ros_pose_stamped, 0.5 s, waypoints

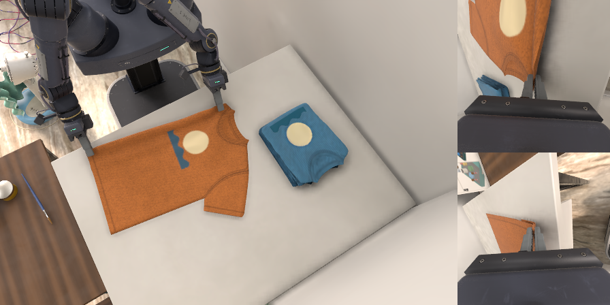R 419 -305 845, 61 -6 -79, -79 8 -61, 4. L 462 132 845, 61 -6 -79, -79 8 -61, 4. Base. Camera 972 -124 1880, -32 19 -93, 46 89 2
right_pose: {position: {x: 0.4185, y: -0.3050, z: 0.8454}, orientation: {x: -0.635, y: 0.702, z: -0.238, w: 0.217}}
right_gripper: {position: 0.0041}
left_pose: {position: {x: 0.4619, y: 0.1325, z: 0.8453}, orientation: {x: -0.636, y: 0.701, z: -0.240, w: 0.217}}
left_gripper: {position: 0.0039}
base: {forward: 0.0000, left: 0.0000, turn_left: 0.000}

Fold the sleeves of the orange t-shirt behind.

right_pose: {position: {x: 0.4136, y: -0.3042, z: 0.8447}, orientation: {x: -0.634, y: 0.702, z: -0.239, w: 0.218}}
right_gripper: {position: 0.0000}
left_pose: {position: {x: 0.4565, y: 0.1330, z: 0.8445}, orientation: {x: -0.636, y: 0.701, z: -0.240, w: 0.216}}
left_gripper: {position: 0.0000}
